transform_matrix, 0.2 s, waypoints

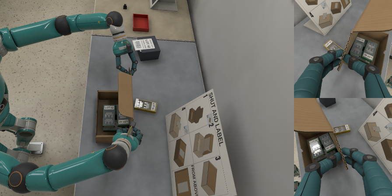R 727 -181 191, 27 65 -71, 92 -38 0, 0, tips 0 -10 145, 12 4 145, -12 9 147. L 715 111 187, 32 -63 -70, -89 -45 0, 0, tips 0 8 145, 12 -5 146, -12 -10 146. Base. Camera 657 -546 1045, 13 52 -85, 99 -3 13
right matrix: 0.271 0.924 0.271 0.727 0.655 -0.383 0.652 -0.181 0.706 0.001 -0.708 0.191; gripper: 0.000; thumb: 0.000 -0.010 0.145; index: 0.012 0.004 0.145; middle: -0.012 0.009 0.147
left matrix: 0.316 -0.891 0.325 0.715 -0.626 -0.453 -0.635 0.111 0.713 -0.003 -0.701 0.187; gripper: 0.000; thumb: 0.000 0.008 0.145; index: 0.012 -0.005 0.146; middle: -0.012 -0.010 0.146
base: 0.000 0.000 0.000

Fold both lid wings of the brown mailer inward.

right matrix: 0.338 0.870 0.358 0.715 0.596 -0.492 0.635 -0.179 0.728 -0.002 -0.685 0.191; thumb: 0.000 0.000 0.140; index: 0.012 -0.002 0.143; middle: -0.012 -0.001 0.142
left matrix: 0.381 -0.829 0.408 0.704 -0.568 -0.559 -0.605 0.107 0.730 -0.001 -0.684 0.188; thumb: 0.000 -0.003 0.140; index: 0.012 0.003 0.142; middle: -0.012 -0.001 0.143
